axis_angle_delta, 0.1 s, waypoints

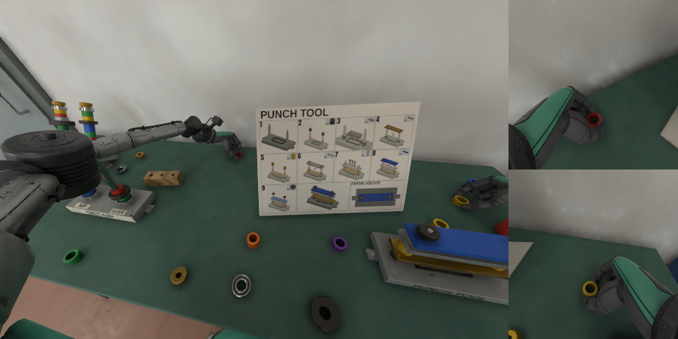R 598 -499 16, 7 50 -86, 99 -13 0, 17, tips 15 24 124, 15 68 126, 6 43 75, -10 40 66, -22 39 59. L 695 229 16, -7 -50 -86, -99 14 0, 15, tips 15 -26 124, 15 -69 125, 7 -43 74, -10 -40 66, -22 -39 60. Base. Head 13 33. Camera 159 20 444, 71 19 -67, 23 -97 -4

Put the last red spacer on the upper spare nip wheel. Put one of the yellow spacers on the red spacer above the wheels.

right position: 0.0 0.0 0.0; rotation: -0.37 -0.08 0.93 0.4; gripper: 0.1; thumb: 0.0 0.5 -0.1; index: 0.1 -0.6 -0.2; middle: 0.0 0.0 -0.1; ring: 0.0 0.0 -0.1; little: 0.0 0.1 -0.1
left position: 0.0 -0.1 0.0; rotation: -0.12 0.99 -0.04 0.5; gripper: 0.0; thumb: 0.1 -0.8 -0.2; index: 0.1 0.9 -0.2; middle: 0.0 -0.1 -0.1; ring: 0.0 -0.1 -0.2; little: 0.1 0.0 -0.1
base: 0.0 -0.1 0.0
